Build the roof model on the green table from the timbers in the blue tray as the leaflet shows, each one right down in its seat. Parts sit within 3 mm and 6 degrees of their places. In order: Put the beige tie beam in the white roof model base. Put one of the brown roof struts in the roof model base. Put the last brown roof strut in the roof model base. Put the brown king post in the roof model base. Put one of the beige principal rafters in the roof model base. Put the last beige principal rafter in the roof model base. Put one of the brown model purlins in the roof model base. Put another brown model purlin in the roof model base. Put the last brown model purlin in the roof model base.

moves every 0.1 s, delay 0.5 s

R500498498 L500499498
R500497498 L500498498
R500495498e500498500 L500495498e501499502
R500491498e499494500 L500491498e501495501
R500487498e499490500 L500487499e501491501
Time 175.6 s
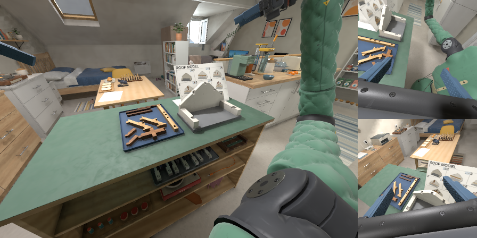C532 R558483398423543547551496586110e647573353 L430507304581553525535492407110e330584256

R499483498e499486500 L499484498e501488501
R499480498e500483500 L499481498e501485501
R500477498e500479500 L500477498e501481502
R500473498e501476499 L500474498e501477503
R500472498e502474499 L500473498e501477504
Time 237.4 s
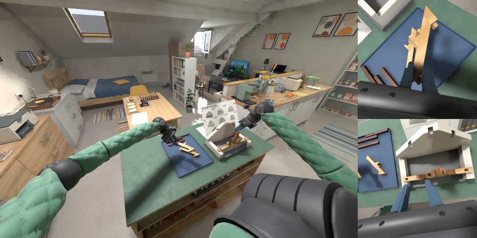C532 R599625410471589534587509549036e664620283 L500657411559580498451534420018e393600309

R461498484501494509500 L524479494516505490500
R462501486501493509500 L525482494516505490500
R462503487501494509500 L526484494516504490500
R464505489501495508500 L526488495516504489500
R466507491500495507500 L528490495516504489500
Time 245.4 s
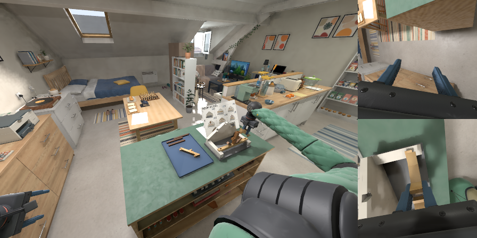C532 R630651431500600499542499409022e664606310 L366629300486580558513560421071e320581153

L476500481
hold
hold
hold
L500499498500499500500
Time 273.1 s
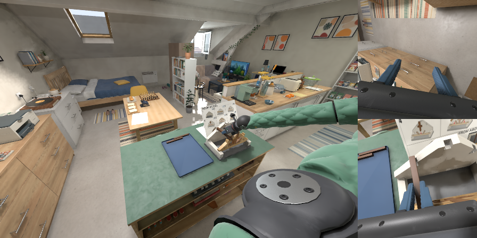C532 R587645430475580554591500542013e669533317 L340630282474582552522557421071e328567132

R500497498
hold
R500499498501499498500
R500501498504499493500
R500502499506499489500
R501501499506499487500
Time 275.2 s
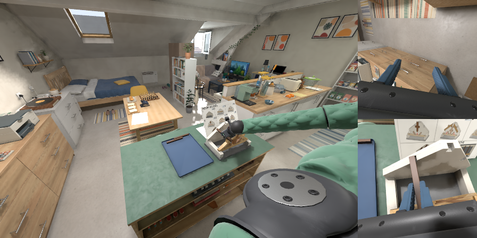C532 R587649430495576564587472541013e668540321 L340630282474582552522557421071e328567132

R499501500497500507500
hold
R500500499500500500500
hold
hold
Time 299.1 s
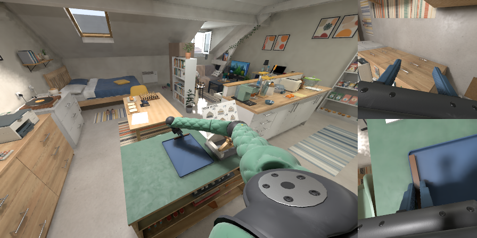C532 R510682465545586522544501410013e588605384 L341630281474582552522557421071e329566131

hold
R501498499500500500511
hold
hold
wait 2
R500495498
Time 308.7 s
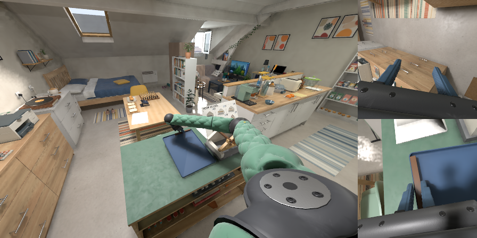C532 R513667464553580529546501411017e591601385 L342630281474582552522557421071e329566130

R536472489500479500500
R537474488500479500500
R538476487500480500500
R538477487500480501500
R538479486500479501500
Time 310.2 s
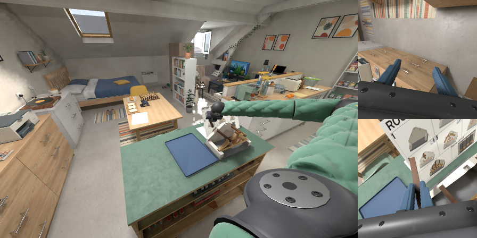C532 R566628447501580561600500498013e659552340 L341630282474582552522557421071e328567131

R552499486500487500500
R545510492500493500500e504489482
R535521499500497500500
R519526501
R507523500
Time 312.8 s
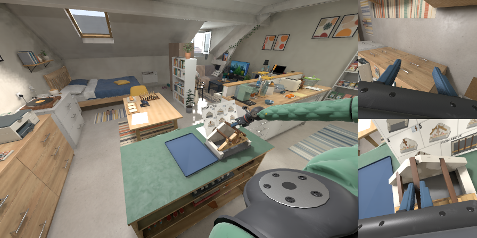C532 R605635438462578550590517540013e672533308 L340630282474582552522557421071e328567132

R502503501501500495500
R501504501503500492500
R499506501505501489500
R499507501506501487500e490478516
R498509501506500486500e490479516
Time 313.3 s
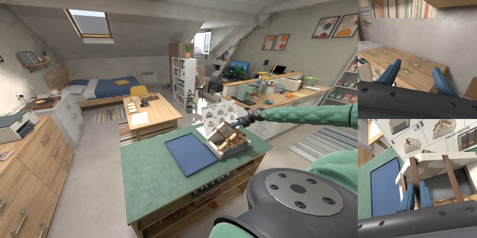C532 R605636438453575547587530539013e673540307 L340630282474582552522557421071e327567132

R501500500498500504500e502510499
hold
R502499500496499508500
hold
hold
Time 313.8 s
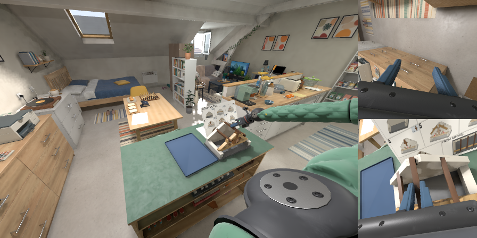C532 R605636439463577552590516540013e672533311 L340630283474582552522557421071e327567133

hold
R499498499501501498500
R500498499503500495500
R500499498504500492500
R500500498505500491500
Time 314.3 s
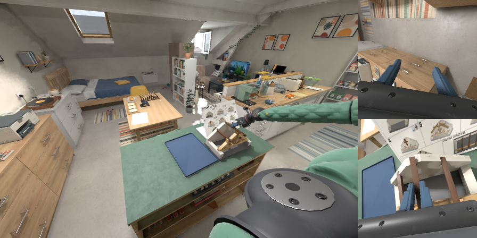C532 R605636438459577549589521541013e672536308 L340630282474582552521557421071e327567132

R499500498505500491500
R499501498504500492500e493488510
R499500498503500494500
R500501498502500496500
R500501498
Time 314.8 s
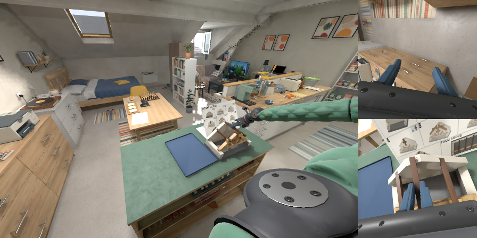C532 R605636438465578552590514541013e671531310 L340630282474582552522557421071e327567132

R500502498
hold
hold
R499500499500500500510
hold
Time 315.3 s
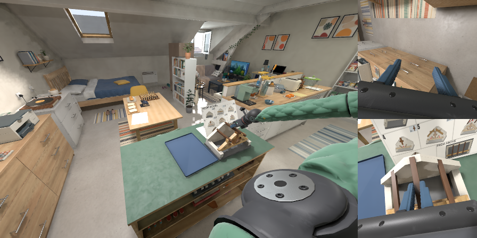C532 R605637438474579556591500541013e669526313 L340630282474582552522557421071e328567132

hold
R500499499
R501497498
R503490493
R505481486
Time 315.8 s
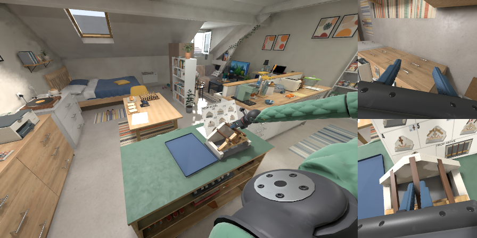C532 R605638438475579557591499541023e669526313 L340630282474582552522557421071e328567132

R508472479
R510466475498500499500
R512457472495499498500
R512451472492499497540
R510449477492499496540
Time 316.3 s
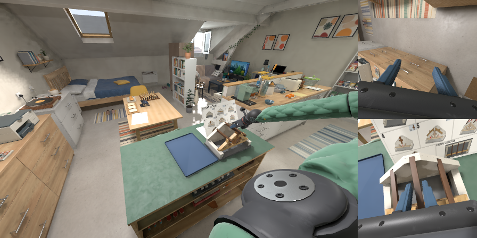C532 R606636436475579557591499541023e669525312 L340630282474582552522557421071e328567131

R508452485492499497540
R504468492495499498540e501496489
R501486497498499500523
R500498499500500500500
hold
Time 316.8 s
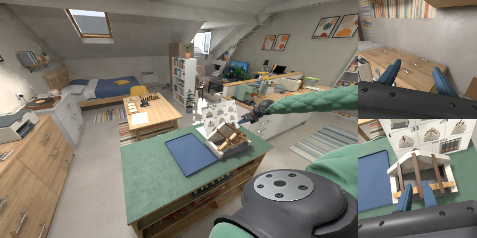C532 R611617425477583551591499542025e669512298 L340630282474582552522557421071e327567132

hold
hold
R500497498
hold
hold
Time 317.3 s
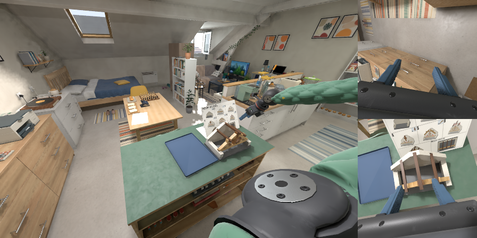C532 R612607422479586546591500543063e670509291 L340630282474582552522557421071e327567132

hold
hold
hold
hold
hold
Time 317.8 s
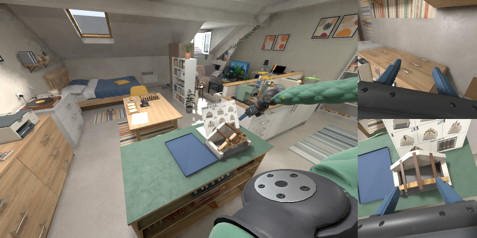C532 R612607422479586546591500542080e670508291 L340630282474582552522557421071e327567132

hold
hold
hold
hold
hold
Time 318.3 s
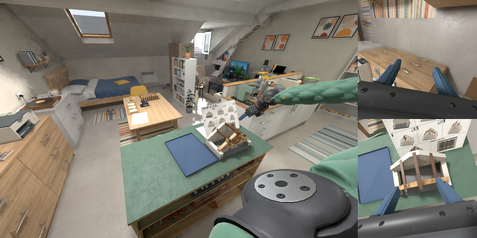C532 R612607422479586546591500542080e670508291 L340630282474582552522557421071e327567132

hold
hold
hold
hold
hold
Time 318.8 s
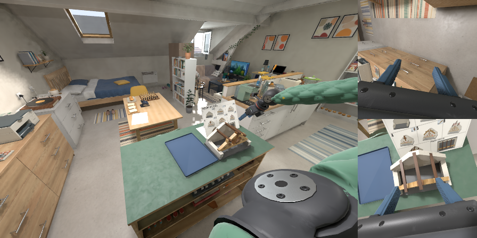C532 R612607422479586546591500542080e670508291 L340630282474582552522557421071e327567132

done
